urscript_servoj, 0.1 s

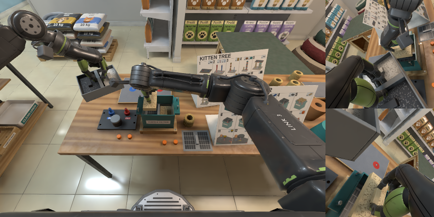R joints 78 4 -88 83 41 -88 78, 534 61 205, -1 -10 -99, 100 0 -1, 19, tips 15 23 124, 15 69 125, 6 45 64, -10 43 56, -22 42 51. L joints 83 58 -70 92 103 -72 -27, 515 245 331, -1 0 -100, -50 87 1, 7, tips 15 -35 124, 24 -57 125, 7 -57 125, -10 -43 56, -22 -42 51. Torso joints 466. Base. Head 0 52. Camera 100 3 677, 61 0 -79, 0 -100 0
servoj([1.3586, 0.0617, -1.5288, 1.4411, 0.7114, -1.5370, 1.3564]) # right
rq_move(203) # right
set_thumb([0.015, 0.023, 0.124]) # right
set_index([0.015, 0.069, 0.125]) # right
set_middle([0.006, 0.045, 0.064]) # right
set_ring([-0.010, 0.043, 0.056]) # right
set_little([-0.022, 0.042, 0.051]) # right
servoj([1.4449, 1.0095, -1.2131, 1.6056, 1.7998, -1.2543, -0.4787]) # left
rq_move(237) # left
set_thumb([0.015, -0.035, 0.124]) # left
set_index([0.024, -0.057, 0.125]) # left
set_middle([0.007, -0.057, 0.125]) # left
set_ring([-0.010, -0.043, 0.056]) # left
set_little([-0.022, -0.042, 0.051]) # left
set_torso([0.466])
set_base([0.000, 0.000, 0.0000])
set_head([-0.0004, 0.9087])

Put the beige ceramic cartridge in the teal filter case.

servoj([1.3352, 0.0566, -1.5396, 1.4250, 0.6917, -1.5176, 1.3600]) # right
rq_move(244) # right
set_thumb([0.015, 0.031, 0.123]) # right
set_index([0.016, 0.062, 0.124]) # right
set_little([-0.021, 0.042, 0.051]) # right
servoj([1.4464, 1.0095, -1.2126, 1.6063, 1.8000, -1.2559, -0.4774]) # left
rq_move(255) # left
set_thumb([0.017, -0.054, 0.118]) # left
set_index([0.022, -0.048, 0.122]) # left
set_middle([0.006, -0.047, 0.121]) # left
set_ring([-0.010, -0.043, 0.055]) # left
set_base([0.000, 0.000, -0.0001])
